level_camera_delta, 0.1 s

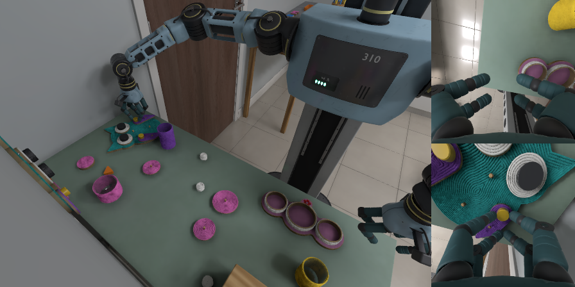R -334 582 739, 0 100 0, -96 0 26, 19, tips 19 -17 131, 19 18 131, -19 8 130, -19 -7 130. L 378 516 194, 0 100 0, -92 0 40, 35, tips 18 26 110, 19 -26 110, -19 -25 110, -19 26 110. Base. Camera 618, 0 72 70, 100 1 0

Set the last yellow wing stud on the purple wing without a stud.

R500489500500500500510t500494500i500507500m500512500r500487500 L500500500500500500499t500500500i500499500m500500500r500500500 B500500500
